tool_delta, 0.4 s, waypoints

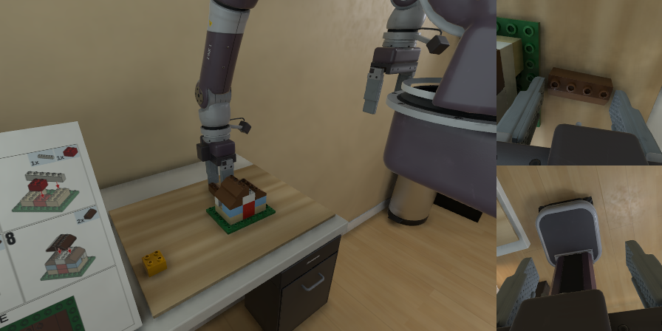R 319 150 615, 0 100 0, 86 0 51, 94. L -67 344 571, 3 100 -6, -52 7 85, 71. Base. Camera 379, 0 45 89, 100 -1 0

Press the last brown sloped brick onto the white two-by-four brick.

R499500500 L501508505495500500500 B500500500
